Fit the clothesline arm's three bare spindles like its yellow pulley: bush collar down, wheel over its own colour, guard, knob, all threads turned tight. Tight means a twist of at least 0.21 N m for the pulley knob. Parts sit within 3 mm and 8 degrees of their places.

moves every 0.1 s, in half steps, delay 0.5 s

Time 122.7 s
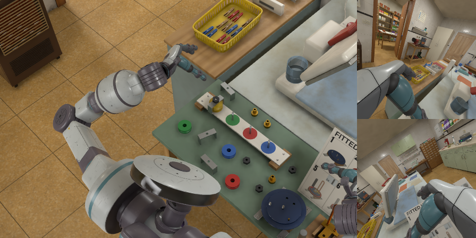C554 R609843456472547584595502530119t521486652i530630654m506630655e610896318 L493862577575563523527503404119t521513652i530370654m506370654e370902539

hold
R500496500 L500496500
R499488498e497474486 L500488500e512502501
R499478498e494456479 L499476498e518500500
R499466498e493444477 L499466498e518490500
R499458498e494438480 L499458498e518480500
R500448500e494430480 L500450500e521474502
R500442500502500499500e496424484 L500442500502500499500e522468504
R500448500e497434486 L500448500e518468504
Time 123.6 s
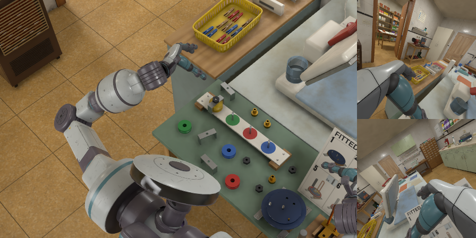C554 R609840456473547584595502530119t521486652i530630654m506630655e610891315 L493859577575563523527503404119t521513652i530370654m506370654e372902539

R500460500e497450490 L500458500e514472502
R500464500e497458495 L500464500e511474499
R500464500e497458495 L500464500e510474497
R500460500e497454495 L500460500e511472499
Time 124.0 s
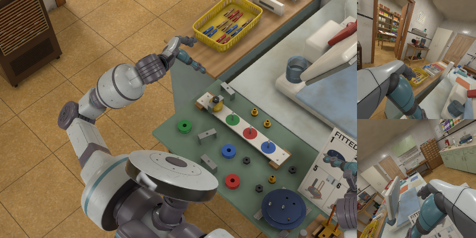C554 R609829456473547584595501530119t521486652i530630654m506630655e609875311 L492848577575562523527503404119t521513652i530370654m506370654e377897540

R499458498e497452495 L500460500e511470499
R499460498e497456495 L500460500e511470499
R500462500e496458497 L500462500e510470497
R502460499e496454497 L500460500e510468497
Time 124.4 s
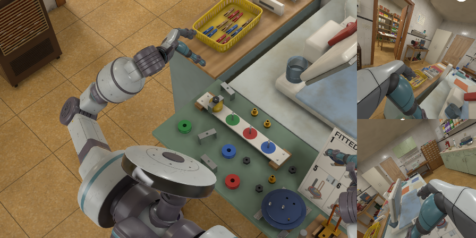C554 R609820456473546584595501530119t521486652i530630654m506630655e608865310 L492838577575562523527504404119t521513652i530370654m506370654e379891540

R500460500e495454496 L500460500e509468495
R500456500e496452497 L500456500e512466496
R500454500e496452497 L500454500e511466495
R499454498e496452497 L500454500e512466494
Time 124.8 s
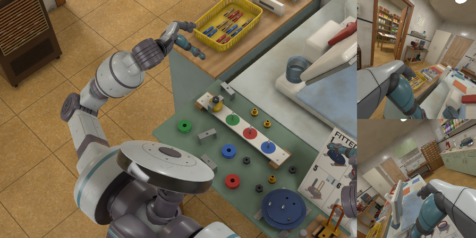C554 R609812456473546584595501530119t521486652i530630654m506630655e608855309 L492831577575562523527504404119t521513652i530370654m506370654e381884539

R499456498e495452496 L500456500e512466492
R500456500e496452497 L499456498e514468493
R501460502e495456498 L500460500e513472491
R501466502e494458496 L501466502e513474486
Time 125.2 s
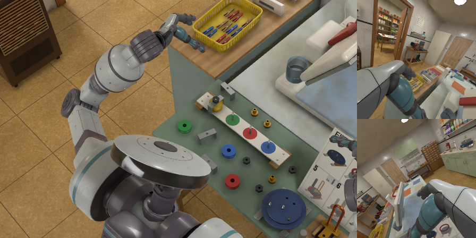C554 R609803456472546584595501530119t521486652i530630654m506630655e607845308 L492821577575562523527504404119t521513652i530370654m506370654e384877539

R501474502e489460492 L503476501e511480481
R501488502e491468491 L503486501e512490480
R501500502498500501500e495482496 L501498502498500501500e516504487
R501506502e500496500 L501506502e513510495
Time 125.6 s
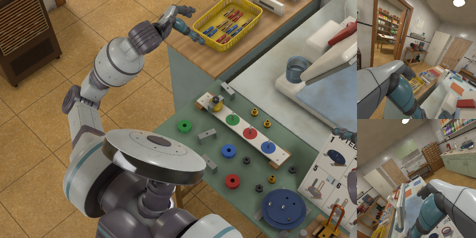C554 R609792456473546584595501530119t521486652i530630654m506630655e606835308 L492811577575562523527504404119t521513652i530370654m506370654e387870537

Re501500502 Le507504501
R500494500
hold
hold
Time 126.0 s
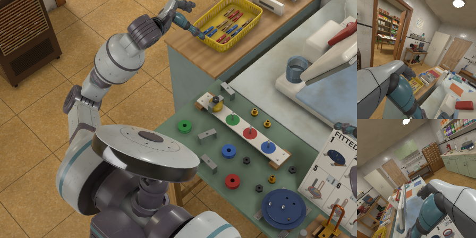C554 R609790456472547584595502531119t521486652i530630654m506630655e604829306 L492809577575562523527503404119t521513652i530370654m506370654e389868533

Li499500500m500503500
Li497500500m500524497
Li494500500m501558479
Li493500499m502568450
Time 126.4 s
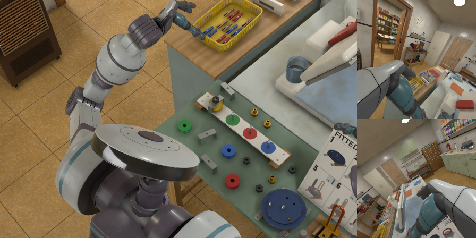C554 R609791457472547584595502531119t521486652i530630654m506630655e604829306 L493809577575563522527503404119t521513652i530370654m506370654e390869533

R500498500 Lm502548445
Lm502519461
hold
Lm500501495
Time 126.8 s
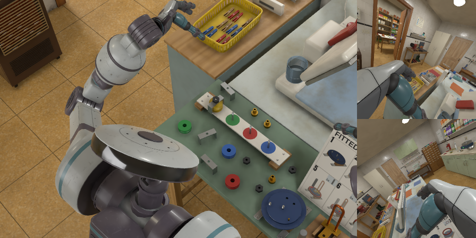C554 R609790457472547584595502531119t521486652i530630654m506630655e604829306 L493809577575563522527503404109t521514652i527370653m506398650e390869533

L500500500i499501500m500500498
L504510500501504502500t500496501i499504500
L511524499502510504500t500493501i500507500
L517540498502518504500t500490501i500507499
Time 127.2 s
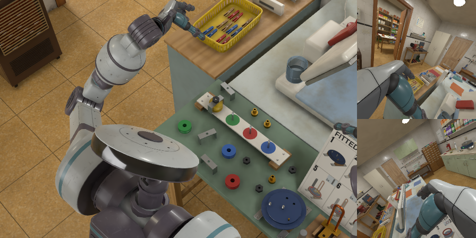C554 R609790457472547584595502531119t521486652i530630654m506630655e604829306 L493809577575562523527503404083t521514652i522374654m508446595e390869533

L521554498502524504500t500490501i500507499
L527566500501528506500t500489500i500507499
L531574500502532508500t500489500i500508500
L533578499502534508500t500489500i500510500
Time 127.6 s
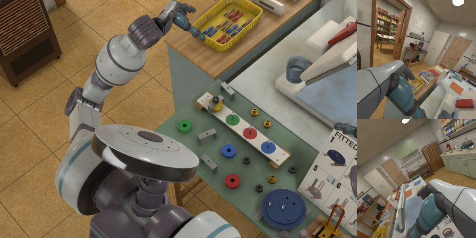C554 R609790456472547584595502531119t521486652i530630654m506630655e604829306 L494812577575564520523504403076t522510653i521381656m508446593e389870532

L534582496503536505500t500490500i500511500
L534582496503536505500t500489500i500511500
L535582498501536506500t500490500i500511500
L536580500502536508500t500490500i501511500
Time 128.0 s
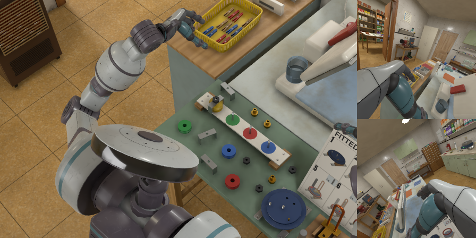C554 R609790457472547584595502531119t521486652i530630654m506630655e604829306 L500828576573568504500506400056t522495653i522392655m508446593e385877526

L538582499504536507500t500491500i500505500
L537582497504536507500t500490500i501505500
L537584497501536506500t500501500i500502500
L537582497501534506500t500493498i501512498m500500498
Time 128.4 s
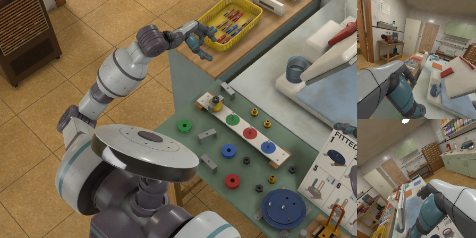C554 R609790456472547584595502531119t521486652i530630654m506630655e604829306 L507843575569571488476506403039t522484653i522404655m508446593e381882520

L538582496502534508500t500499500i500502500m500499500
L538580496504536507500t500496500m500500501
L538580496504536507500t500497500i500502500m500500501
L537578497502532508500t501487497i502513497m500500497
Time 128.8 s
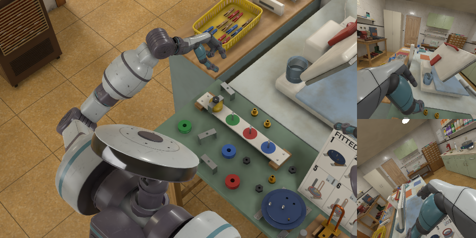C554 R609790456472547584595502530119t521486652i530630654m506630655e604829306 L514861573559575472451506413025t521474654i523411655m508446593e382884519

L532570497502530508500t500499500i500499500m500500499
L528560497503526505500m500500501
L523550497502522504500
L519538497502518504500
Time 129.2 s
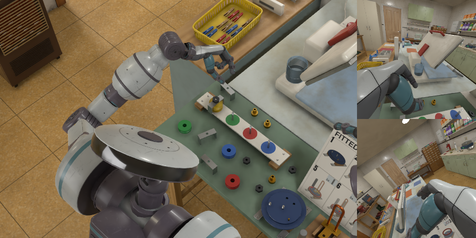C554 R609790457472547584595502530119t521486652i530630654m506630655e604829306 L522879572546579459429504429021t522471653i523415655m509446593e389885521

L514530497502512504500
L509516500501506502500
hold
hold
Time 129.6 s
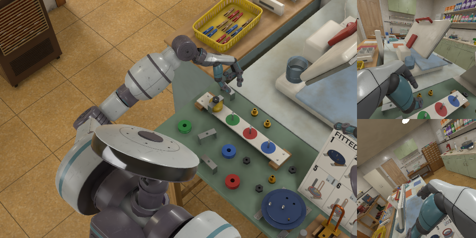C554 R609790457472547584595502530119t521486652i530630654m506630655e604829306 L527893571533581452417502445019t522470653i523415654m509446593e398886523

hold
hold
hold
hold
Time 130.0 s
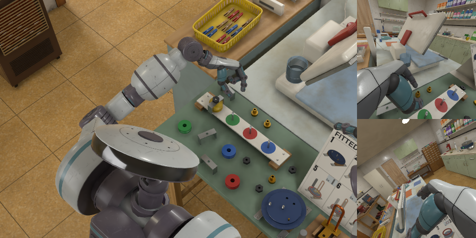C554 R609790457472547584595502530119t521486652i530630654m506630655e604829306 L529897571529582450413500450020t521470653i523414655m509446593e402886523

L504510503500496500500
L508520503500488500500
L515530503500482500500
L521534505500478500500
L523542506500474500500
L523548506500470500500
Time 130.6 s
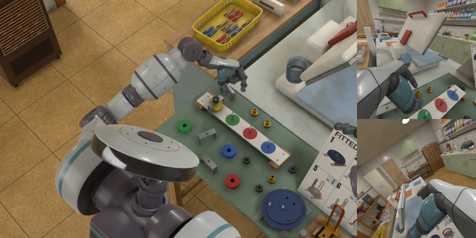C554 R609790457472547584595502531119t521486652i530630654m506630655e604829306 L529897571529582451414501450020t522470653i523414655m509446593e401887523

L526550507500468500500
L526548507502468499500
L523544506502470499500
L522538504502474499500
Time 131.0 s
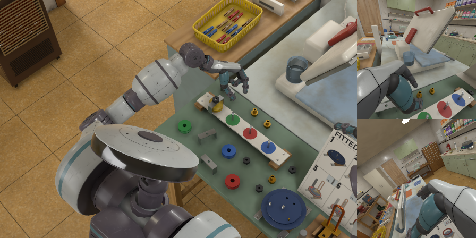C554 R609790456472547584595502530119t521486652i530630654m506630655e604829306 L533904572536582455421500438020t522470653i523414655m509446593e402891519

L518534504500480500500
L516528501500484500500
L513524500500490500500
L512518496
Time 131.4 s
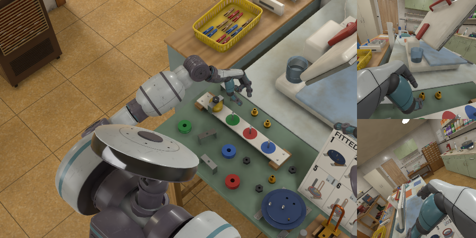C554 R609790457472547584595502530119t521486652i530630654m506630655e604829306 L539914574545582463437500422020t522470653i523414655m509446593e404898513

L505510497502498499500
hold
hold
hold
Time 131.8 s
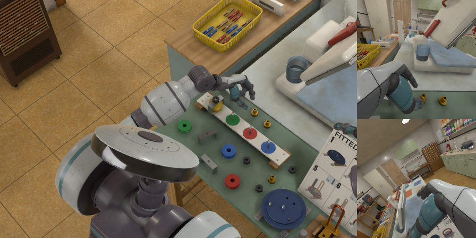C554 R609790457472547584595502530119t521486652i530630654m506630655e604829306 L543921575550581470448500414020t522470653i523414655m509446593e407902508

hold
hold
hold
L507510496t500496500i500502500
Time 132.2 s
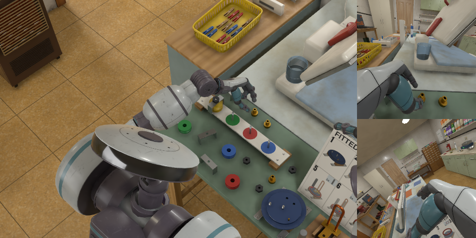C554 R609790457472547584595502531119t521486652i530630654m506630655e604829306 L544923574551581471450500414020t522470653i523414655m509446593e407903507

L514520493499500503500t500495500i500504500
L517526489t500495500
L515524490t500496500i500504500
L512522492t499496500i500504500
L507514496i500504500
L504506498t500496500i501504500
